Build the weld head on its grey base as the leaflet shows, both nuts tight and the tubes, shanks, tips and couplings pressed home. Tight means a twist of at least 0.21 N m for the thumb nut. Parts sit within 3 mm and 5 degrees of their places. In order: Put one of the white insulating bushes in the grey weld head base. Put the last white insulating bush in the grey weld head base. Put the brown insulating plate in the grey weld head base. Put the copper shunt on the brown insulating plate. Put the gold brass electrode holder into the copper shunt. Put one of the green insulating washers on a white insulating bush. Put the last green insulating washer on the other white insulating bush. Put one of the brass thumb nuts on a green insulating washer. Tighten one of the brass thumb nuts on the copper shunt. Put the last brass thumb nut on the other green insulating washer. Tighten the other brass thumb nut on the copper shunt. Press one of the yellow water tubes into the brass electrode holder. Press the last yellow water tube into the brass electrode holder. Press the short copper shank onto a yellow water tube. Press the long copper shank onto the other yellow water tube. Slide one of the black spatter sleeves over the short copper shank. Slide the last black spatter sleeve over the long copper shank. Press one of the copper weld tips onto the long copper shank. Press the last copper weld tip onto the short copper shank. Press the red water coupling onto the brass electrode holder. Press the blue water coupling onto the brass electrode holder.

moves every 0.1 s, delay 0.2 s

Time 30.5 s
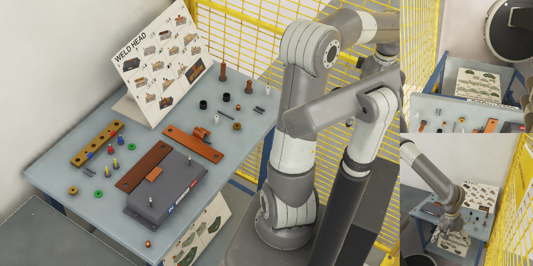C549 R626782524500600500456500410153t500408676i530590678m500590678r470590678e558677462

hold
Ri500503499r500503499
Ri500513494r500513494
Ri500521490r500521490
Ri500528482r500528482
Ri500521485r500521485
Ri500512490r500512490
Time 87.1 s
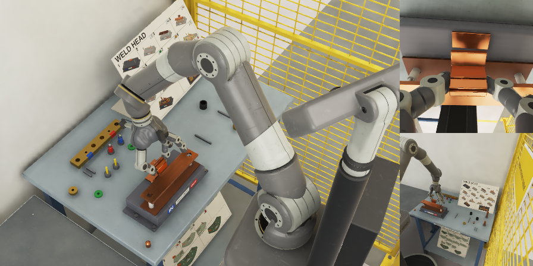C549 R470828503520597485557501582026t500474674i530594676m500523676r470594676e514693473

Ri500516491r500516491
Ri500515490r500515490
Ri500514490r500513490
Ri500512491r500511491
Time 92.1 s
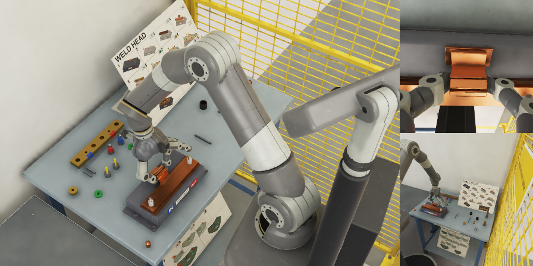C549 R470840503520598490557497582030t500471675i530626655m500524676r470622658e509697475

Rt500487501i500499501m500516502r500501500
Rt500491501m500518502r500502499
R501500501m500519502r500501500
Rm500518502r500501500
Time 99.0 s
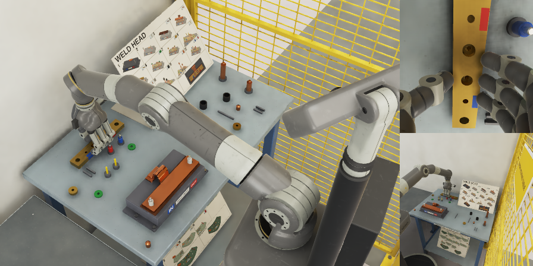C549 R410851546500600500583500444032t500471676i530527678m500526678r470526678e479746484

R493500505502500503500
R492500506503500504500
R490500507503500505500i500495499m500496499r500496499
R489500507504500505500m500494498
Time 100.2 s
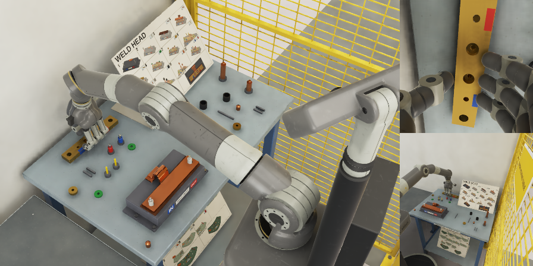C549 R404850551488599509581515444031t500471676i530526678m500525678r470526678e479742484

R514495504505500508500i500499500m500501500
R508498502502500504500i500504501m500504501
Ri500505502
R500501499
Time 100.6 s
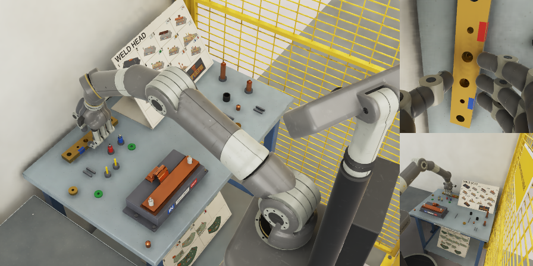C549 R408848552477596516579528445029t500471676i530522677m500523677r470526678e485729483

hold
R500502501500501500500
R498506503500504500500
R498508503500505499500
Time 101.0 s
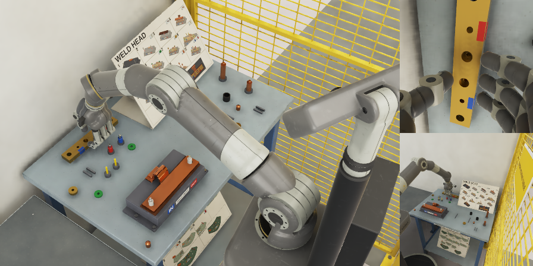C549 R408848552477596516579528445032t500471676i530526678m500526678r470526678e484730483

R499508501e498507502
R500506500
R501505500
R500504500
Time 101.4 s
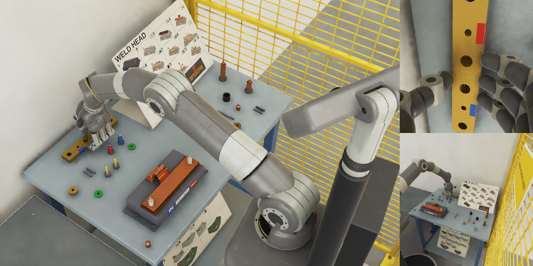C549 R408851553479596517576527441032t500471676i530526678m500526678r470526678e483733483

R499502500
hold
hold
hold
R500500500t500505500i500499500m500495500r500494500
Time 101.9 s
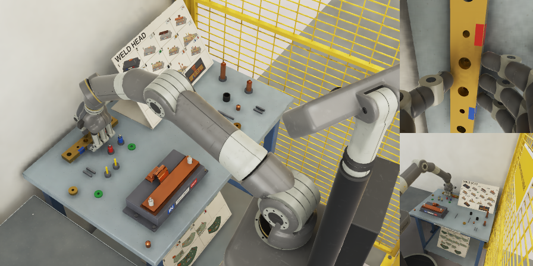C549 R408853553479596517576527441032t500471676i530526678m500526678r470526678e483733483

hold
Rt500505500m500499500r500499500
Rt500505500m500501500
Rt500505500r500501499
Rt500505500
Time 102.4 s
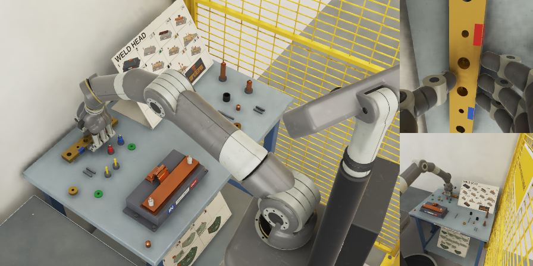C549 R408853553479596517576527442026t500477676i530526678m500526678r470526679e483733483

Rt500505500
Rt500505500
Rt500502500
Rt500509496i500494498m500493498r500494498
Rt500518491i500488496m500488496r500488496
Rt500526486i500483494m500484494r500484495
Ri500485495m500485495
Rr500486496
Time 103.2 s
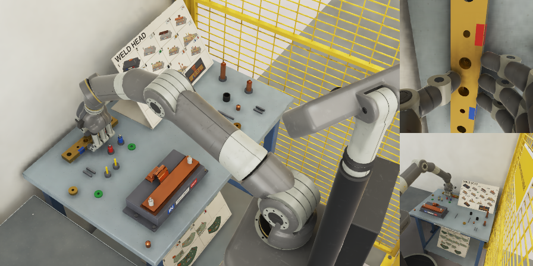C549 R408853553478596517576528442021t500481676i530525678m500525678r470525678e483733483

Rt500527487
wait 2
R500495500
R500489500
R501480500500498500500
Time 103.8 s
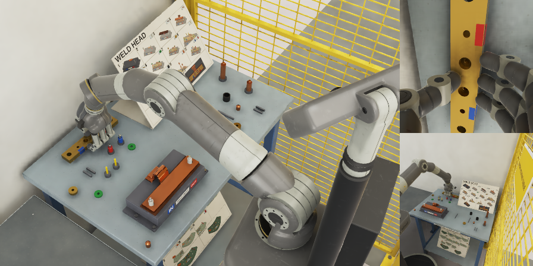C549 R408853553478596517576528442021t500481676i530525678m500525678r470524678e483733483

R502472499501494501500
R505468497500490501500
R508471495500486500500
R509475495500482500500
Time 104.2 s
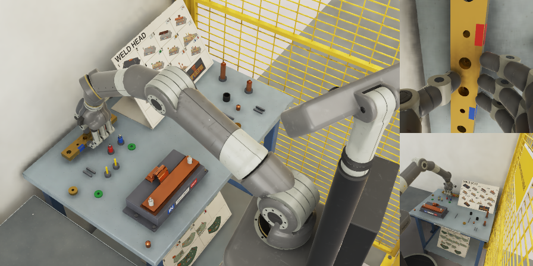C549 R408846553477596516580528447021t500481676i530525678m500525678r470525678e486727483

R510479493500479500500
R510480494500477500500
R510482494500477500500
R510484494500477501500
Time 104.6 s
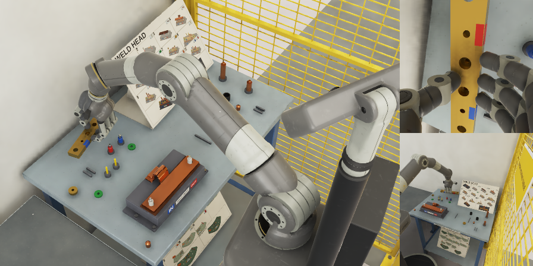C549 R412837550474596508592527472021t500481676i530525678m500525678r470525678e494720487

R510485493500477501500e518494514
R510486493500477500500
R510487493500477500500
R510488493500477501500
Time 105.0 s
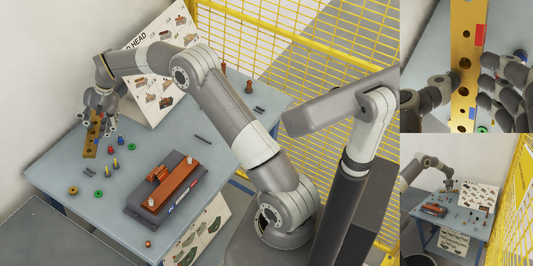C549 R416832547473596498596527507021t500481676i530525678m500525678r470525678e502718492

R510488493500477501500
R510488494500477500500
R509489493499477500500
R510490493499477500500
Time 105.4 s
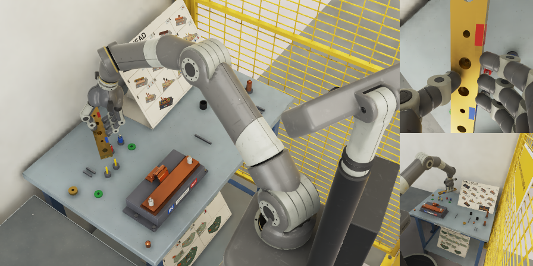C549 R420828544475596489587528541021t500481676i530525678m500525678r470525678e506717496

R510490493500477500500
R510491493500477500500
R509491492500476500500e505504507
R509491492499476500500e504505506
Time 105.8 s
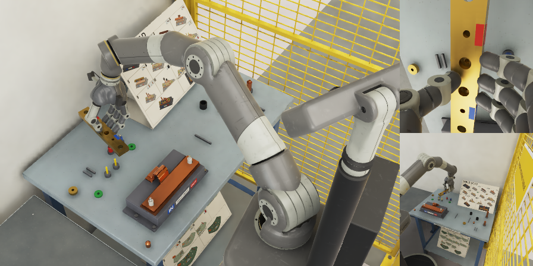C549 R425826541481596480566527570021t500481676i530525678m500525678r470525678e508719498

R510491493499477501500
R509492493500477501500
R508492492500477500500
R508492492499477500500t500527486i500486496m500486496
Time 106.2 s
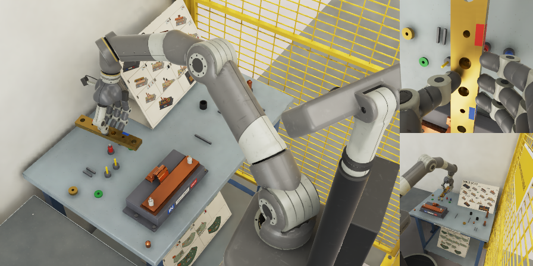C549 R429824537489596475536528589021t500481676i530525678m500525678r470525678e509720499

R509492492499477500500
R509492492500477500500
R509492492500477500500
R509493492500476500500
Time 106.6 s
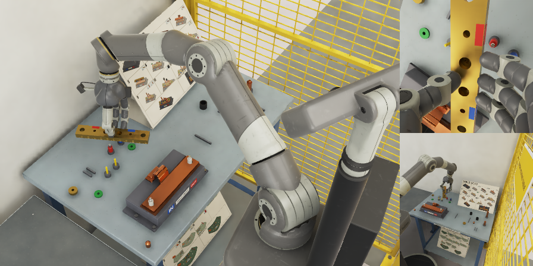C549 R433822534499596472502528596021t500481676i530525678m500525678r470525678e508720499

R509494492499476500500
R509493491499477500500
R509493492500477500500
R509493492500477500500e500495498
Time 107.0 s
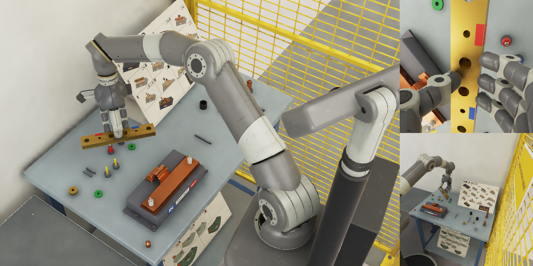C549 R437821531509596474466528590021t500481676i530525678m500525678r470525678e508718497

R509494492500477499500e502495498
R509494492500477499500e501494496
R510494492499477500500e502492495
R509493491499477500500
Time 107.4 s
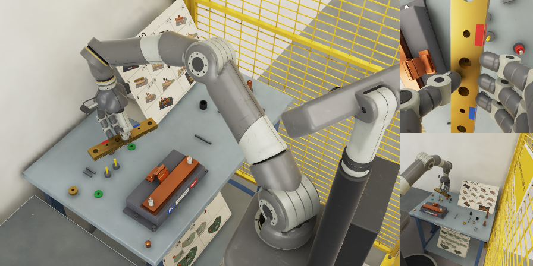C549 R442820527520596481433527569021t500481676i530525678m500525678r470525678e509716496

R510494492500477500500
R509494491500477500500
R510494491500477499500
R509494491500476499500
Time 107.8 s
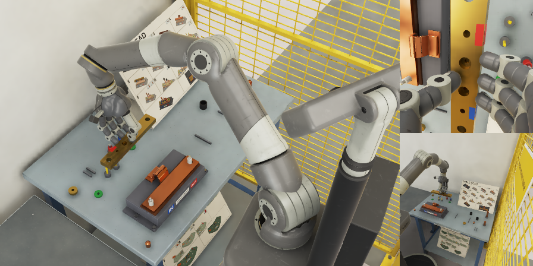C549 R445819524524596488414527544021t500481676i530525678m500525678r470525678e510711493

R509495491499476499500
R509494492499477500500
R510494492500477500500
R510494491500477500500e510489495
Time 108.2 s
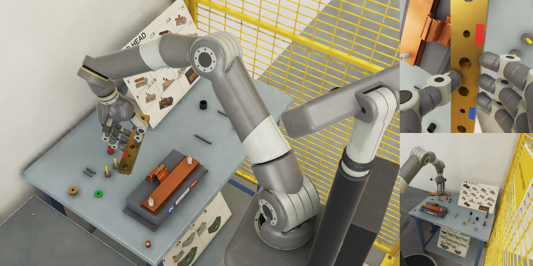C549 R450818520528596497404528509021t500481676i530525678m500525678r470525678e513706489

R510495490500477499500t500528485e511489496
R510496492500477499500e510488494
R510495491500477500500e510487492
R510495491500477500500e511487491
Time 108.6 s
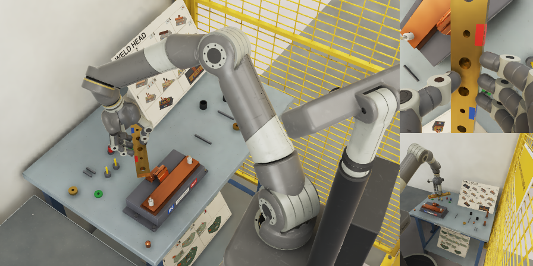C549 R454818517527596508408528474021t500481676i530525678m500525678r470525678e518700487

R510495491500477500500e511488491
R511496491499477499500e512488491
R511496491499476499500
R511495491500477500500
